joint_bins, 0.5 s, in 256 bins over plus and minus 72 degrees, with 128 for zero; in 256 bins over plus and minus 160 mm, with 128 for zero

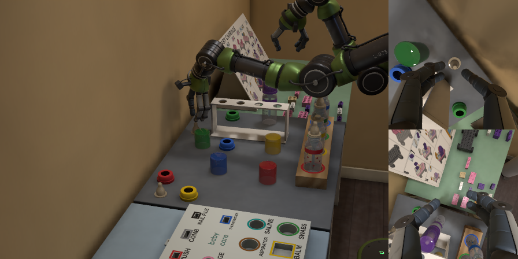R joints -13 23 131 -12 -109 153, 542 -198 233, 16 -38 -91, -92 -38 0, 50, tips 0 -34 146, 12 33 147, -12 33 147. L joints -10 51 48 20 -64 138, 802 70 69, 9 8 -99, 69 -72 0, 31, tips 0 24 145, 12 -23 146, -12 -23 146. Torso joints 535. Base. Camera 280 1614 831, 29 -85 -45, -95 -30 -5

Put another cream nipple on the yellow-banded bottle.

128 128 128 128 128 128 101 128 128 128 128 128 128 128 128 128 127 130 113 130 140 123 62 128 128 128 128 128 128 128 128 128 128 128 128 128
